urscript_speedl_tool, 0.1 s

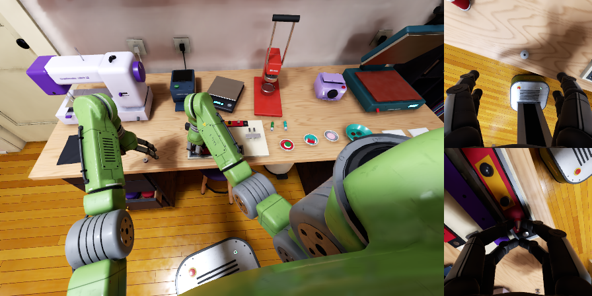R -101 650 430, -13 99 6, -38 0 -92, 9, tips 18 -13 146, 18 13 146, -18 7 144, -18 -6 144. L -323 594 340, 0 100 0, 93 0 37, 126, tips 18 74 147, 18 -74 147, -18 -74 147, -18 74 147. Camera 689, 0 84 55, 100 0 0

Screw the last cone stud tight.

speedl(in_tool([0.008, -0.039, -0.002, 0.33, 0.01, 2.21]), a=5) # right
rq_move(255) # right
set_thumb([0.000, 0.000, 0.000]) # right
set_index([0.000, 0.000, 0.000]) # right
set_middle([0.000, 0.000, 0.000]) # right
set_ring([0.000, 0.000, 0.000]) # right
speedl(in_tool([0.000, 0.000, 0.000, 0.00, 0.00, 0.00]), a=5) # left
rq_move(0) # left
set_thumb([0.000, 0.000, 0.000]) # left
set_index([0.000, 0.000, 0.000]) # left
set_middle([0.000, 0.000, 0.000]) # left
set_ring([0.000, 0.000, 0.000]) # left
